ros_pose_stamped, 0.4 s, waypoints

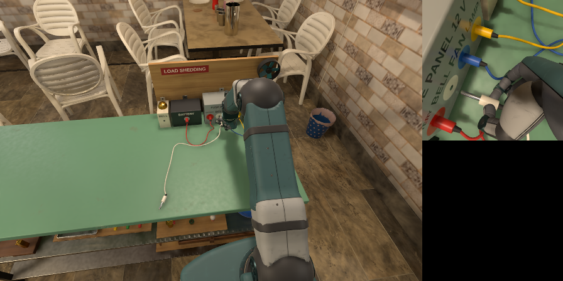R 719 -82 41, 53 49 -69, -15 -74 -65, 2, tips 18 34 106, 18 57 108, 7 46 62. Base. Head -15 49. Camera 16 153 769, 64 -17 -75, -26 -97 0
pose: {position: {x: 0.7192, y: -0.0821, z: 0.0406}, orientation: {x: -0.904, y: 0.168, z: -0.235, w: 0.316}}
gripper: {position: 0.0024}
thumb: {thumb_x: 0.0180, thumb_y: 0.0339, thumb_z: 0.1063}
index: {index_x: 0.0185, index_y: 0.0570, index_z: 0.1077}
middle: {middle_x: 0.0067, middle_y: 0.0456, middle_z: 0.0621}
base: {forward: 0.0000, left: 0.0000, turn_left: 0.000}
head: {pan: -0.263, tilt: 0.848}

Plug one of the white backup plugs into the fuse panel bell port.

pose: {position: {x: 0.7369, y: -0.0845, z: 0.0405}, orientation: {x: -0.903, y: 0.172, z: -0.235, w: 0.317}}
gripper: {position: 0.0005}
thumb: {thumb_x: 0.0185, thumb_y: 0.0424, thumb_z: 0.1023}
index: {index_x: 0.0200, index_y: 0.0486, index_z: 0.1037}
middle: {middle_x: 0.0068, middle_y: 0.0452, middle_z: 0.0625}
